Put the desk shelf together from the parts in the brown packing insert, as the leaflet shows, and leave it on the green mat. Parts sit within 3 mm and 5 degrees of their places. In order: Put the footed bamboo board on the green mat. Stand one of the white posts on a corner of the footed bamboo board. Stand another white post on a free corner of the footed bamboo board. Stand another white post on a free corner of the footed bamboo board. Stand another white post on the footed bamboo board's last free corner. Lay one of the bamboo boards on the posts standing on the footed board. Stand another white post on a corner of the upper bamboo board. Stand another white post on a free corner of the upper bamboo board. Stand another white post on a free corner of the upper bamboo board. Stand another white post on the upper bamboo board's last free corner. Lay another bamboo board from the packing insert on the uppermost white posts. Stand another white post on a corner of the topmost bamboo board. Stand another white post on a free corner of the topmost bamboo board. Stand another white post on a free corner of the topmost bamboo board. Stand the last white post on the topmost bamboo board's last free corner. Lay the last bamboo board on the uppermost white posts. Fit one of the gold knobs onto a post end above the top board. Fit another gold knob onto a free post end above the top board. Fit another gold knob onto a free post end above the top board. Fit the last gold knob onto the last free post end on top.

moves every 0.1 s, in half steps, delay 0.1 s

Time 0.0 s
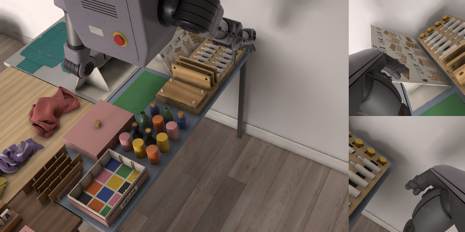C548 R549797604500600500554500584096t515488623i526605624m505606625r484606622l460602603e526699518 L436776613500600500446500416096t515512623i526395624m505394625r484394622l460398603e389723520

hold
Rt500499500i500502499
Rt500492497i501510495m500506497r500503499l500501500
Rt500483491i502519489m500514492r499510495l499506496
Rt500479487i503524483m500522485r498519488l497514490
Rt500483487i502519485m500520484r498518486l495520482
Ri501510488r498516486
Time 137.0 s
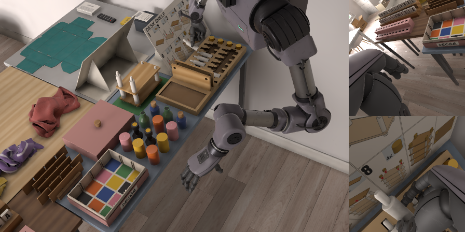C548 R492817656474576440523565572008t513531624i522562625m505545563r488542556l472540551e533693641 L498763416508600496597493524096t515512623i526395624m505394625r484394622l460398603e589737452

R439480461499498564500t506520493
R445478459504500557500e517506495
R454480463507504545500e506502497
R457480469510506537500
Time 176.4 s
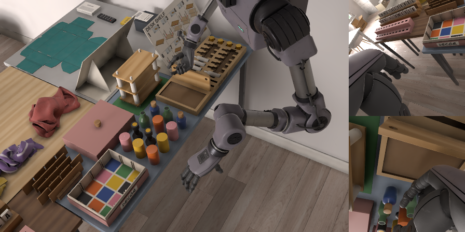C548 R468797585428520434530595496014t516524623i522561624m505543574r489541565l473538559e546700634 L498763416508600496597493524096t515512623i526395624m505394625r484394622l460398603e589737452

R531484501521458458500t500502500i500501500l500500501
R535482505528460457500t499502500i500502500m500500501
R544482511534464460500
R553488521539466463500
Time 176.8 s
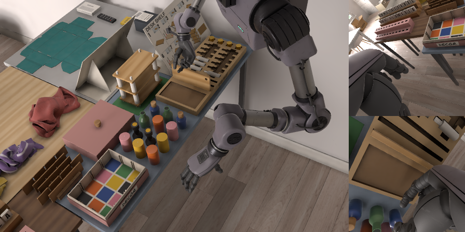C548 R477795586462552423555579526014t515526624i522565625m505543574r489540566l473538560e533691643 L498763416508600496597493524096t515512623i526395624m505394625r484394622l460398603e589737452

R567500536539468466500
R578514548536470469500
R583532559533472471500
R582546563529476473500t501500500
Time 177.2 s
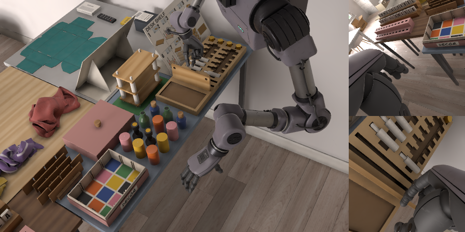C548 R493797596495578437562552559014t514526624i522566625m505543574r489540566l473538560e532691643 L498763416508600496597493524096t515512623i526395624m505394625r484394622l460398603e589737452

R583554562526478470500
R579562560524480467500
R569572550522482465500
R558578539518486467500
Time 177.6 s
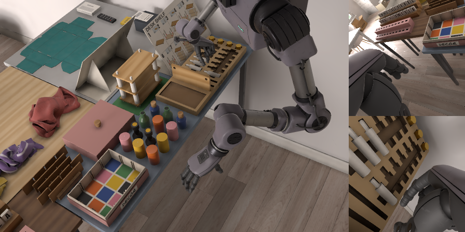C548 R511809611523586455560524576014t515526624i522566625m505543574r489540567l473538560e546706630 L498763416508600496597493524096t515512623i526395624m505394625r484394622l460398603e589737452

R541576517511490476500
R521564505505494487500
R509552497
R503536494
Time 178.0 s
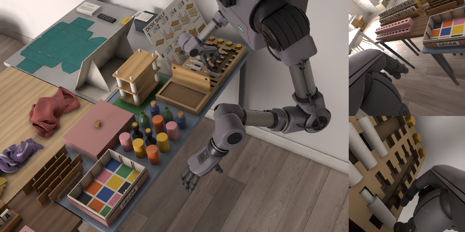C548 R519824615539584463557510581014t515526624i522566625m505543574r489540567l473538560e547723613 L498763416508600495597493524096t515512623i526395624m505394625r484394622l460398603e589737452

R502518496500500500500
hold
hold
hold
R500504500
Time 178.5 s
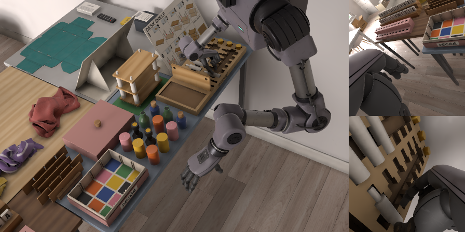C548 R519827615539584463557509581014t515526624i522566625m505543574r489540567l473538560e545726609 L498763416508600496597493524096t515512623i526395624m505394625r484394622l460398603e589737452

R501508501
R500510500
R500510500
R500510500
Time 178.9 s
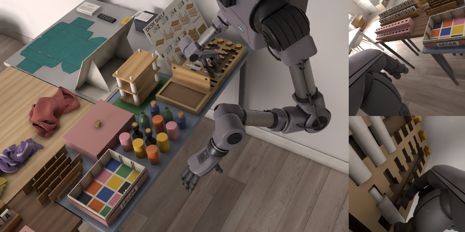C548 R520828615539584463557509581014t515526624i522566625m505543574r489540567l473538560e545727608 L498763416508600496597493524096t515512623i526395624m505394625r484394622l460398603e589737452

R500510500
R500510500
R500510500
R500510500
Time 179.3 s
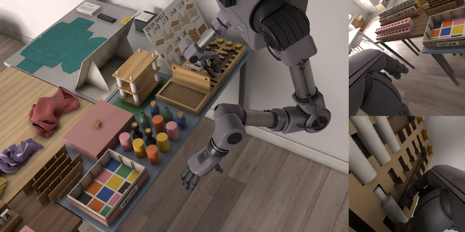C548 R519831615539584463557510581014t515526624i522566625m505543574r489540567l473538560e544728607 L498763416508600496597493524096t515512623i526395624m505394625r484394622l460398603e589737452

R499510499
R500510500
R500510500
hold
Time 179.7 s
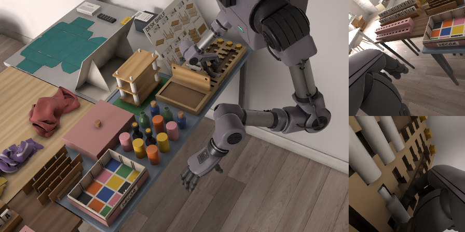C548 R519833615539584463557510581014t515526624i522566625m505543574r489540567l473538560e543729605 L498763416508600496597493524096t515512623i526395624m505394625r484394622l460398603e589737452

Rt500499501
hold
Rt500498501
hold
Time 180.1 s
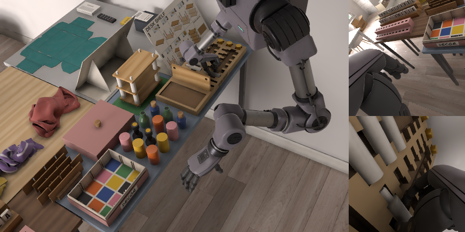C548 R519833615539584463557510581012t515528624i522566625m505543574r489540567l473538560e542729605 L498763416508600496597493524096t515512623i526395624m505394625r484394622l460398603e589737452

Rt501497500
Rt501496500
Rt501499500
Rt501503500i500497500
Rt500503500i499494500
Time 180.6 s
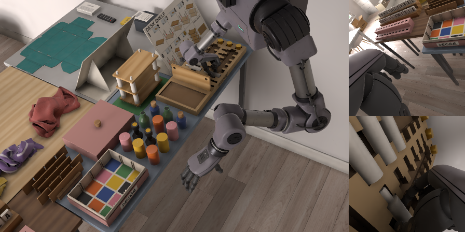C548 R519833615539584463557510581013t515528624i522566625m505543574r489540567l473538560e542729605 L498763416508600496597493524096t515512623i526395624m505394625r484394622l460398603e589737452

Rt500504500i499496500
Rt501504499i500496499m500500499r500500499l500500499
Rt501512497i499489496m500500497r500500497l500500497
Rt502520494i498482493
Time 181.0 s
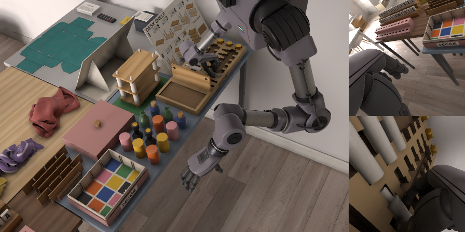C548 R519833615539584463557510581010t515529624i522564626m505543574r489540566l473538560e542730605 L498763416508600496597493524096t515512623i526395624m505394625r484394622l460398603e589737452

Rt502520493i498481492m500500497r500500497l500500497
Rt503521493i498480492m500500497r500500497l500500498
R500490500m500500497r500500497l500500498
R500474500m500500497r500500497l500500498
